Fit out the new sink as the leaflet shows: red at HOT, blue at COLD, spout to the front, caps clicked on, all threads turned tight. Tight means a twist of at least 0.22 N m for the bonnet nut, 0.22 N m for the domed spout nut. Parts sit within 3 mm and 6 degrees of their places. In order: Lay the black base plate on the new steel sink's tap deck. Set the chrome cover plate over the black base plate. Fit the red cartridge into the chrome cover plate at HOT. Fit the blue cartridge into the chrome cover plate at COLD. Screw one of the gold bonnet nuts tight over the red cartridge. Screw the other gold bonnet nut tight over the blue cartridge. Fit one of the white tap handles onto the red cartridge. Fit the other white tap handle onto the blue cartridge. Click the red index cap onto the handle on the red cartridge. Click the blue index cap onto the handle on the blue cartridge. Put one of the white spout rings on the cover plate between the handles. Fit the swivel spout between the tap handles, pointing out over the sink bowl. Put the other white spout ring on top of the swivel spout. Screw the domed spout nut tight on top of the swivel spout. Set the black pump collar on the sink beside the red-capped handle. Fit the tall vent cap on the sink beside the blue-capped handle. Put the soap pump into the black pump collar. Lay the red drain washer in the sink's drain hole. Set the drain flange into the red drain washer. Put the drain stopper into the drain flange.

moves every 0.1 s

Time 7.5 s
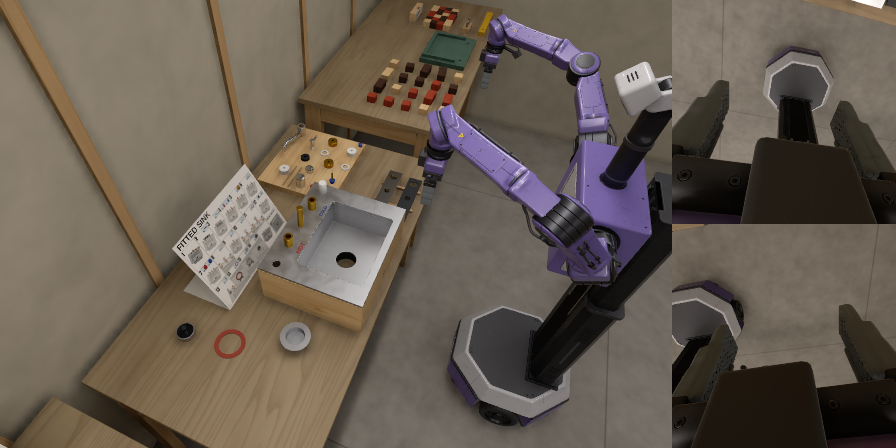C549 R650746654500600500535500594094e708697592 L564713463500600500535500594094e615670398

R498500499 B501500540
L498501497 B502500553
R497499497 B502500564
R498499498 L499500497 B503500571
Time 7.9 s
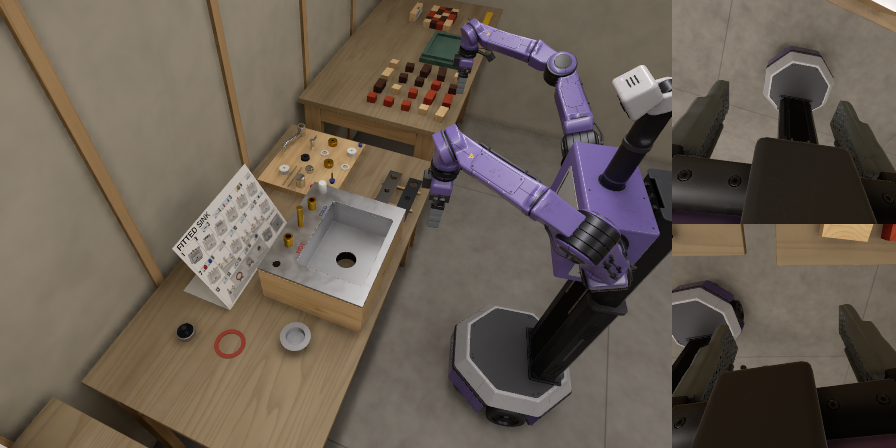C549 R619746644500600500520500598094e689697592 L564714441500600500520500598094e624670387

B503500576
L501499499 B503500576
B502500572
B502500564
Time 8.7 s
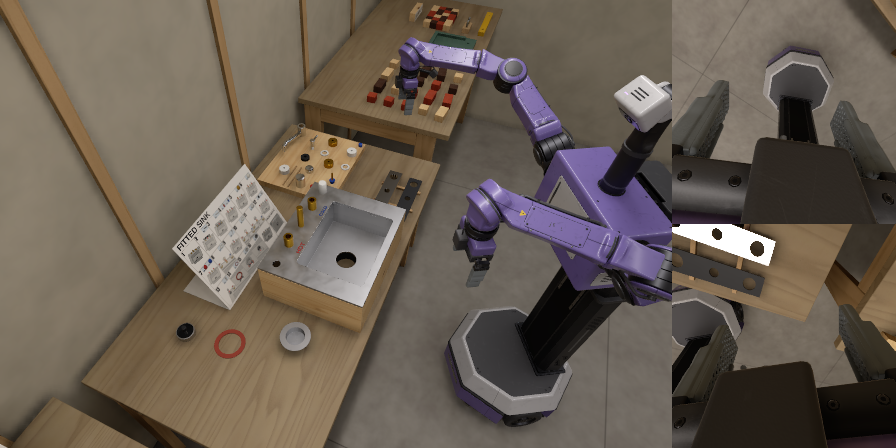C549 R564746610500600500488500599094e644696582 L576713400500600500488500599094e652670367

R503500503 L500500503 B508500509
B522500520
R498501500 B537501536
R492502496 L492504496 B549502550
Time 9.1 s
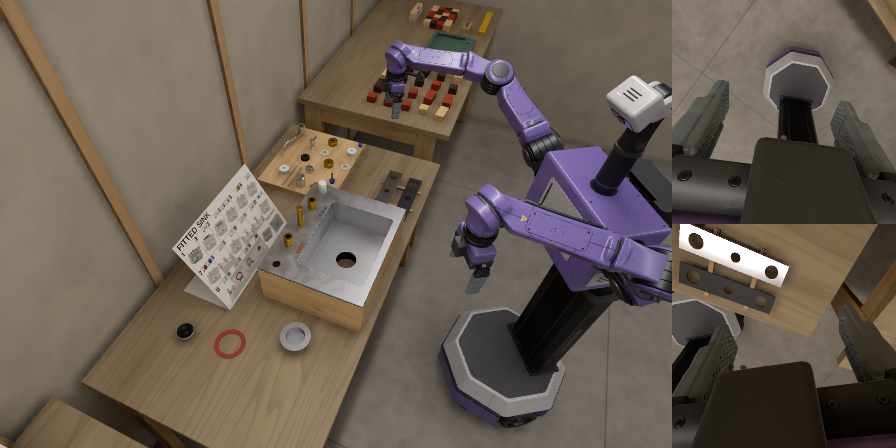C549 R546746601499600499482500598094e630697578 L572712392499600500482500598094e649669364

B558503559
R495500495 L497502495 B563504563
B563504563
B560503558
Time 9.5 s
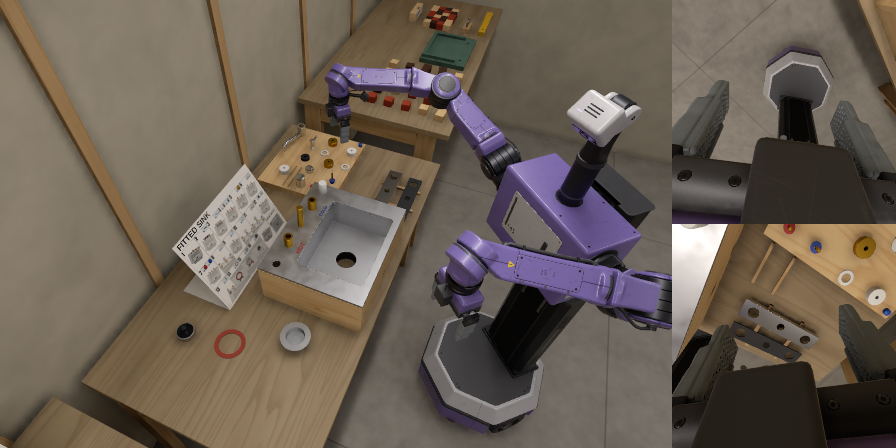C549 R497746565501600500464500593094e586697560 L560714364500600500464500593094e643670352

L503499500 B553503550
R502499501 B542502541
B528501528
R505498503 L504498502 B513501512
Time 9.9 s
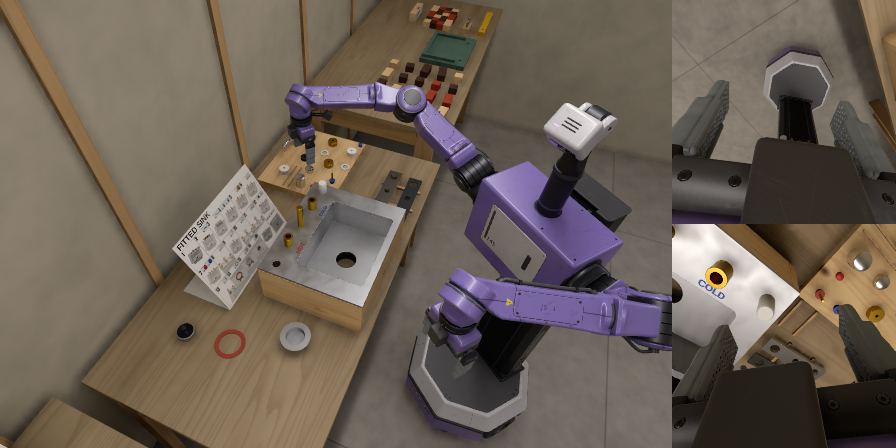C549 R471746540501600501455500589094e557696542 L555714347500600501455500589094e640670343

R506497506 L505496505
R506498506
hold
hold
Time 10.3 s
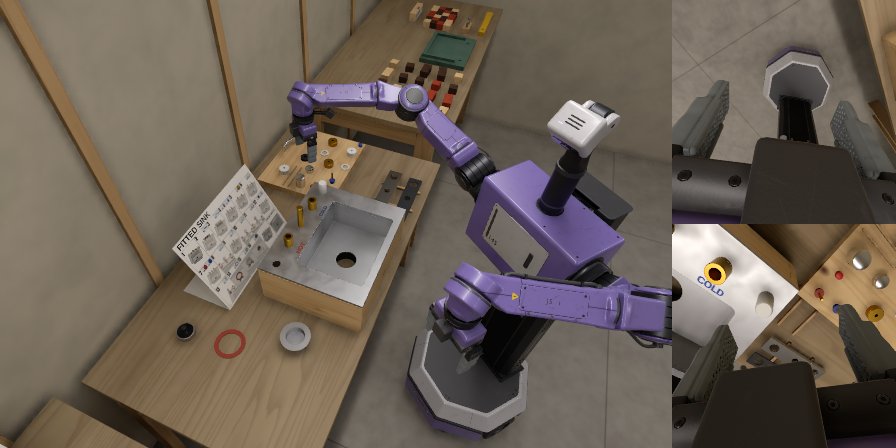C549 R474746542500600500455500589094e557697542 L557713349500600500455500589094e639669343

hold
hold
hold
L502499502
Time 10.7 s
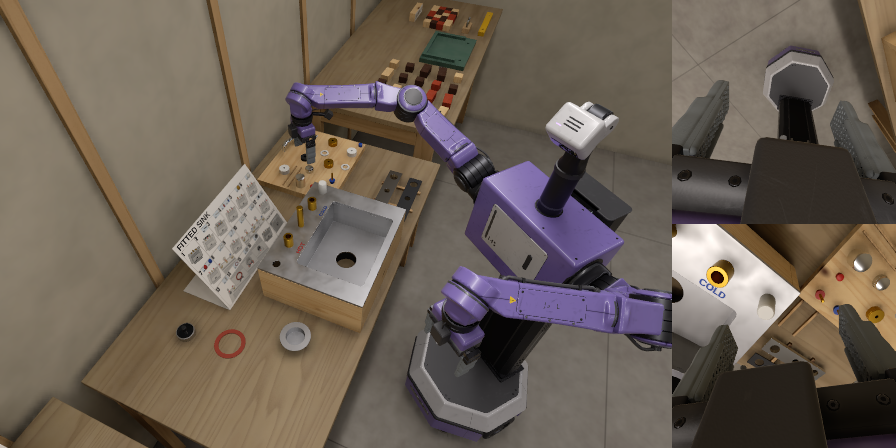C549 R473746541500600500455500589094e556697542 L556713348500600500455500589094e639670343

hold
hold
hold
hold
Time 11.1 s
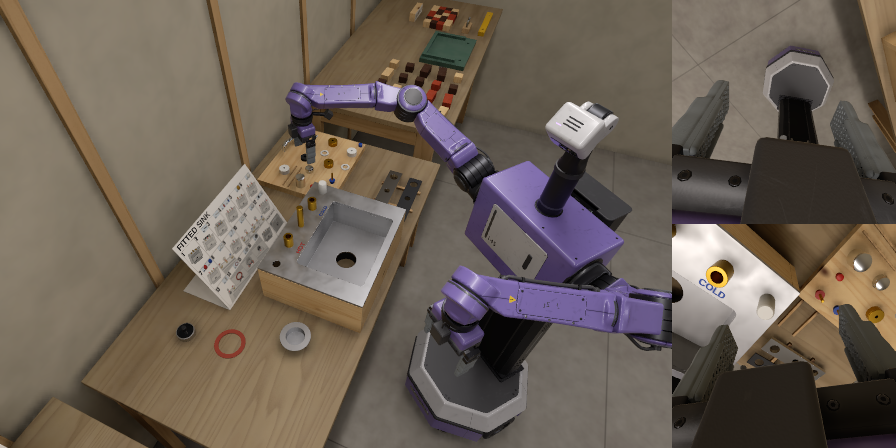C549 R473746541500600500455500589094e557697542 L556714348500600500455500589094e639670343

hold
R506496501500499500500 L502490496
R511494502500498500497 L503483492500500500495
R517496502500496500500 L504483486
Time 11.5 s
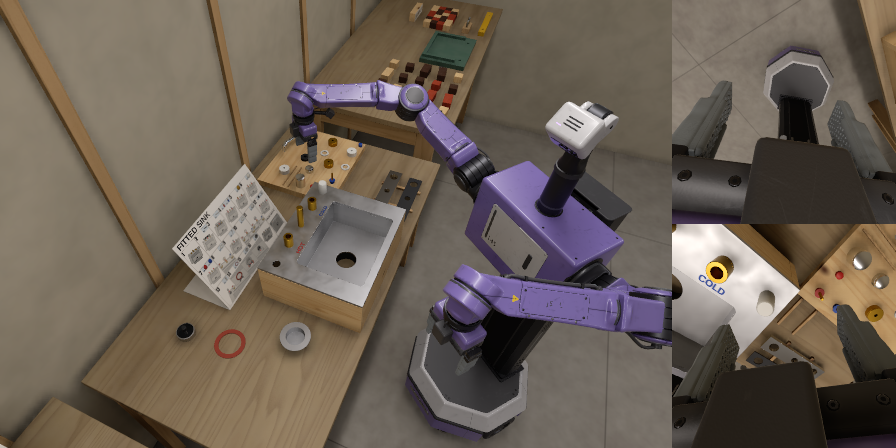C549 R475745542500600500454500589091e558696543 L556710347500600500455500589089e639669344

R521501501500495499500e515523524 L507490483
R523505502500495499500e513548530 L507496481
R522507503500495500500e508562529 L507499480
R523508505500496500500e509563523 L506500479500500500495
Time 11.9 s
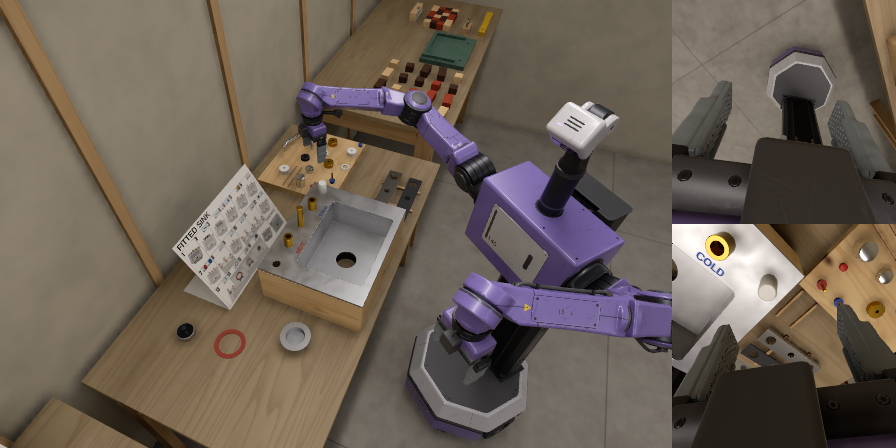C549 R482746542500600500448500585091e562707551 L559709341500600500455500589084e641670342

R529513506500495500497 L509505471
R538519505500493500500e516573515 L513511461
R546525505500491500500e526569514 L519517452500500500494
R554531507500490500500e539558515 L524522446
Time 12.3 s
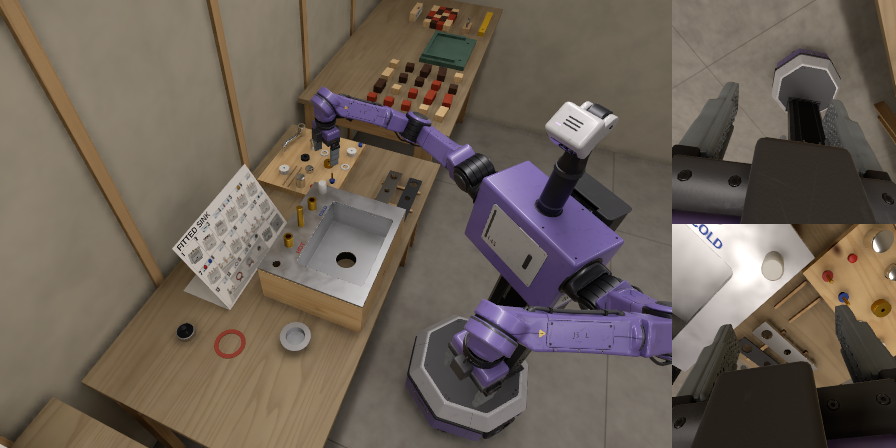C549 R493752543499600500441500581088e567730557 L563712329500600500454500589078e644672338

R559534511500490499496e551545516 L531527444500500500493
R562536512500489499500e560534516 L539530447e536526470
R563537512500489499500e565526513 L547532455499500500494e544528470
R563538511501488499500e568520510 L555533468e553532473
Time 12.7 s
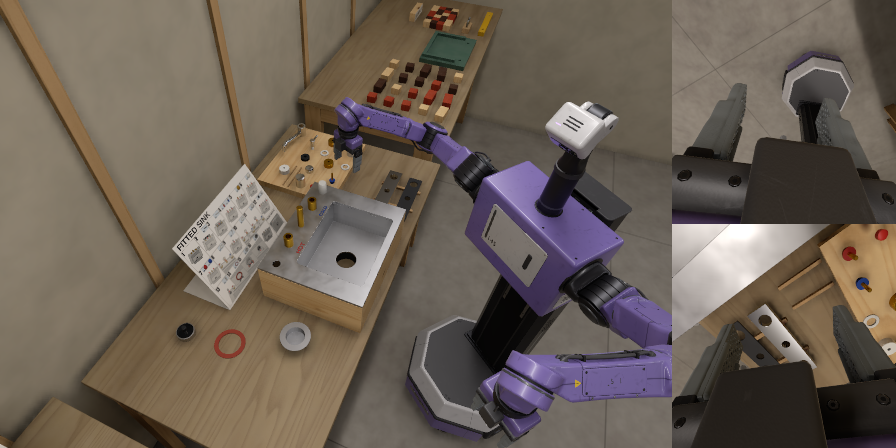C549 R512764547499600499431500573084e584744562 L575722313500600500454500589065e655680328

R562539510501488499496e570518505 L560533482499500500494e559542473
R561540509500488499500e570516499 L564531499e560556474
R561541509500488499497e571514494 L565530511500500499495e557569476
R560541509500488499500 L564530519e551580481
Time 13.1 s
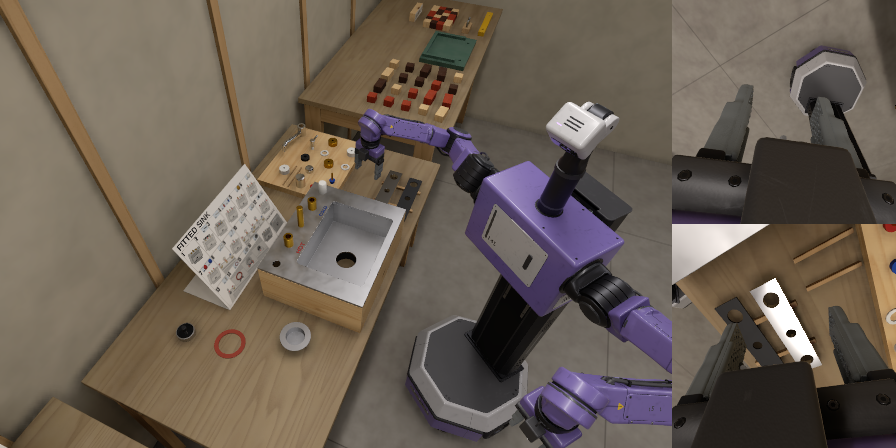C549 R531777550499600500422499563077e606751563 L596732312499600500454500589054e675696320

R555539508500489499500 L558529520500500499497e540579488
R542531506500491499500 L543525516e527565494
R531523505500493499500e539491491 L529521511
R522518504501495499500e533462502 L519518508
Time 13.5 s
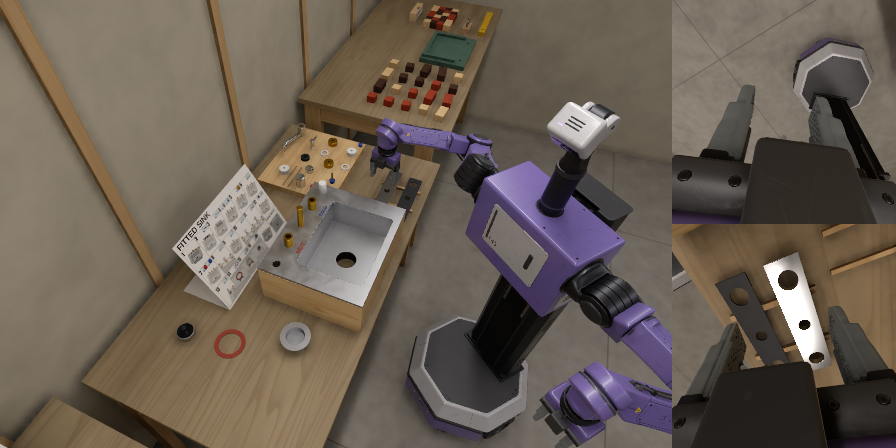C549 R545787552500600500416500554077e624754558 L610740317499600500455500589051e686719317

R519516504500496499500e531430509 L515517507500500499500
R518515503500496499500e523402510 L515516506e505521502
R518513501499496500496e510384505 L515515505e510523504
R517513500e493376496 L512514503
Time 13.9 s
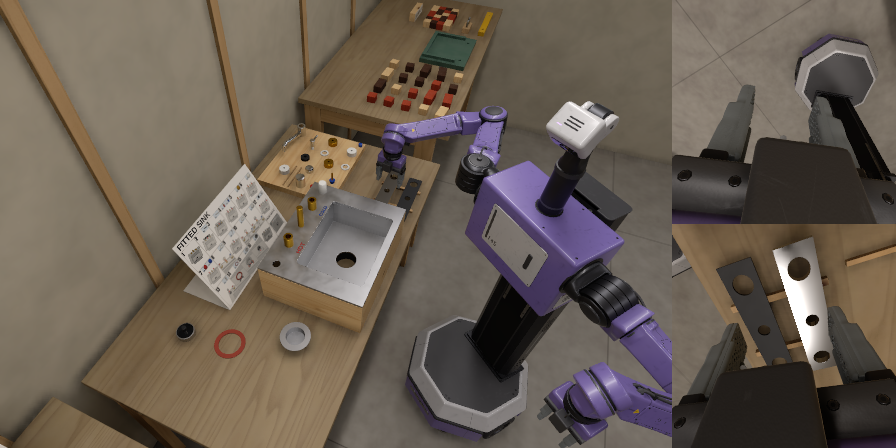C549 R551792554501600501413500550073e633728561 L614745319499600500455500589051e688728318

R515513499499497501500e474379486 L507513502
R514513500e455385476 L503511501
R513514501499498501500e443401471 L502511501
R513514503e440423470 L502510501
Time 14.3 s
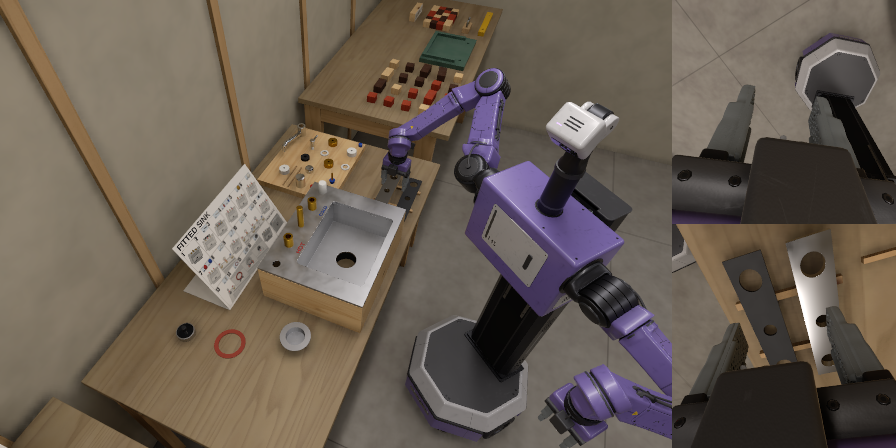C549 R555796554501600500412501548073e622691555 L616749319500600500454500589051e690733319

R513514503500498501500e452450476 L503510501
R517516503500497501500e468473484 L503509502
R526526504500494501500e480492496 Le504503501
R533537505500493500497e484505505 L501504501
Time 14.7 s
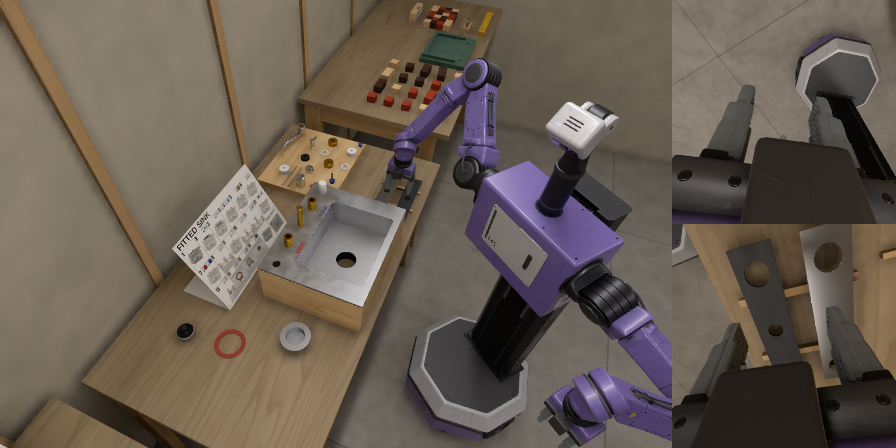C549 R561803555500600500410500544073e609678549 L617752320500600500454500589051e691735320

R531542505500494500500e482513512
R523538503500495500500e480515512
R512525501
hold
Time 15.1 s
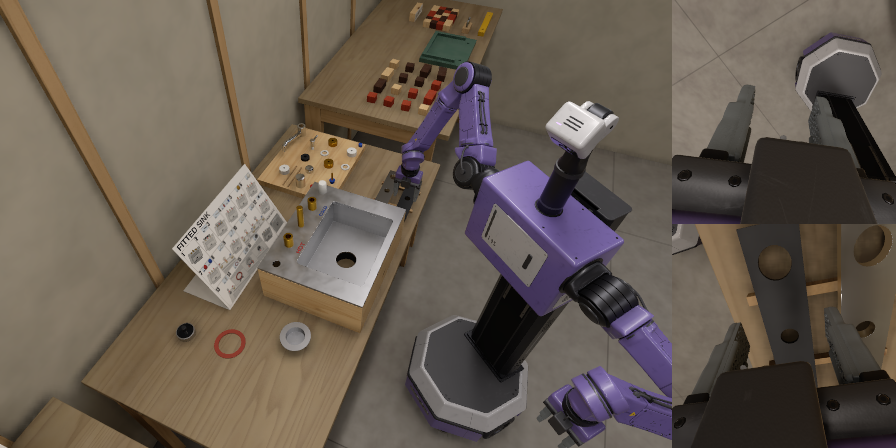C549 R568814556500600500408500539070e603682553 L616752320500600500454500589051e692735320

hold
R501500500
hold
hold
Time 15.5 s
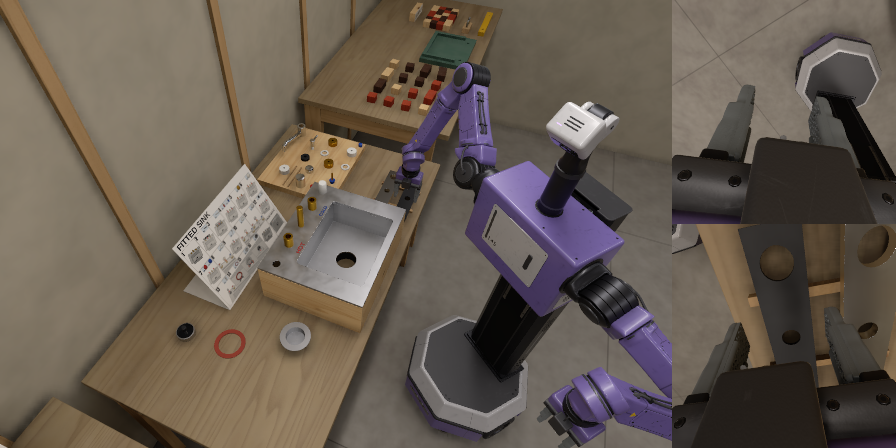C549 R569814556500600500408500539070e603683553 L617752320500600500454500589051e691735320

L500499500
hold
hold
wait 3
Re513506504
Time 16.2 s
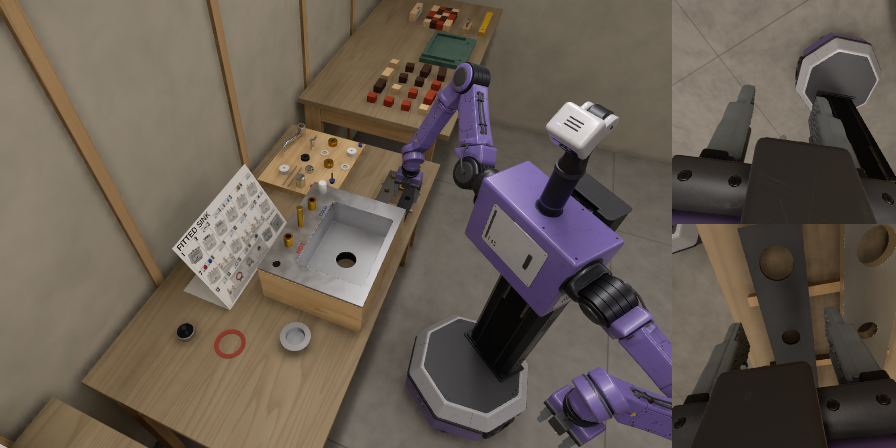C549 R569814556500600500408500539070e603683553 L617752320500600500454500589051e691735320

Re525513508
Re536519510
Re539522509
Re539526508
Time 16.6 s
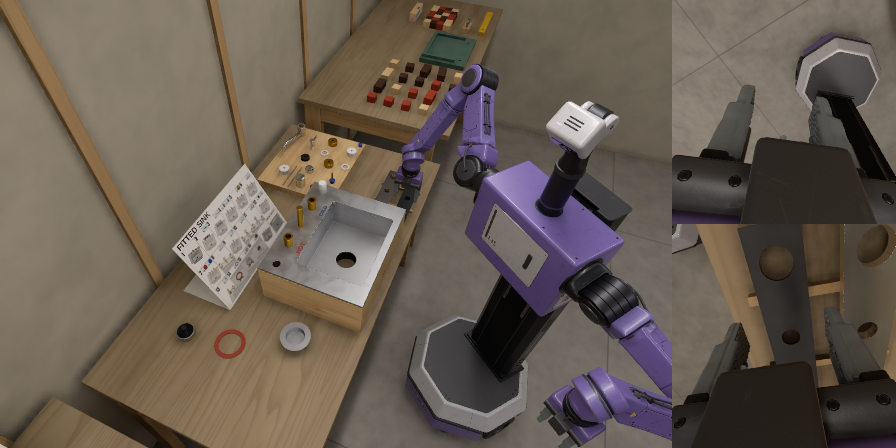C549 R569814556499600500408500539070e612687556 L617752320500600500454500589051e691735320

Re539527506
R500500500e538530505
Re532528503
hold
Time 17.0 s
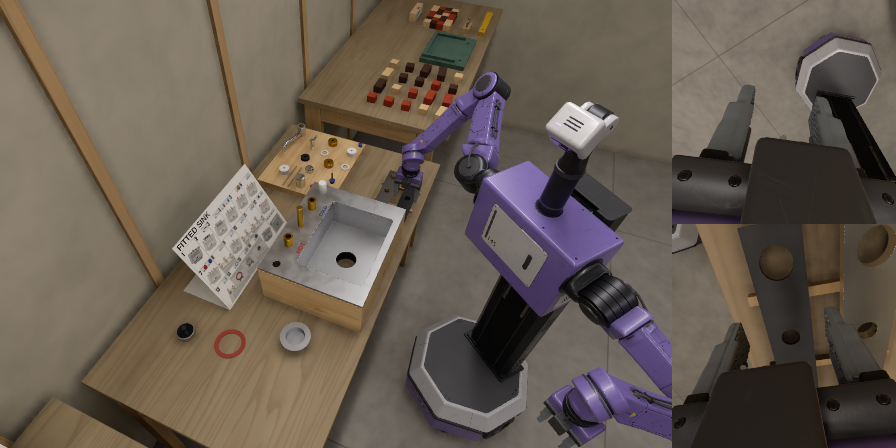C549 R569814556500600500408500539070e624696558 L617752320500600500454500589051e691735320

hold
hold
hold
hold
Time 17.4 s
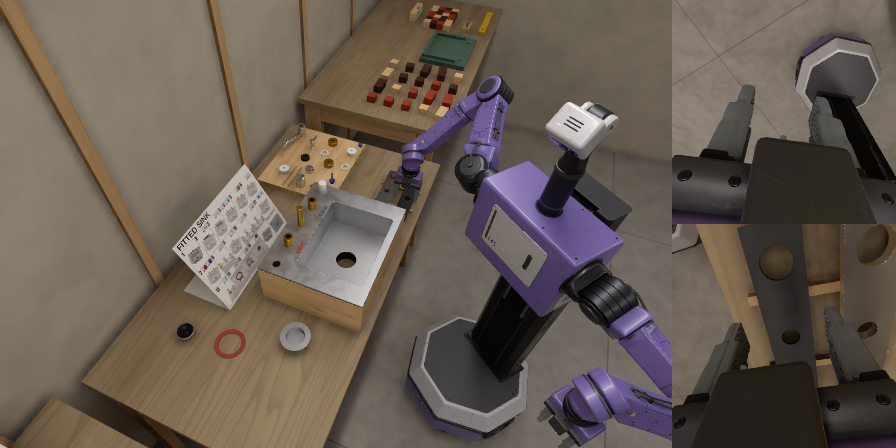C549 R569814556500600500408500539070e626698558 L617752320500600500454500589051e691735320

R500500500
R500502500
R500509500e491502504
R500517500e482503507
R500525500e478507510
